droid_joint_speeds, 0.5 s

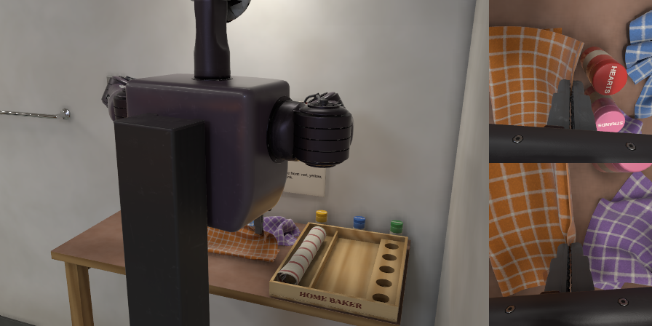R joints 89 -17 -120 63 -61 4 73, 476 134 59, 13 2 -99, 97 18 14, 2. L joints 93 55 -118 108 -61 -13 60, 454 268 77, 13 3 -99, 98 17 13, 2. Torso joints 831. Base. Camera -709 -536 672, 82 50 -28, 52 -85 0

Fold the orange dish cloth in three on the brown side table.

[-0.01, -0.01, -0.01, -0.03, 0.01, 0.01, -0.01, 0.97, -0.01, -0.01, 0.00, -0.02, 0.01, -0.01, -0.01, 0.97, 0.000, 0.000, 0.000, 0.000]
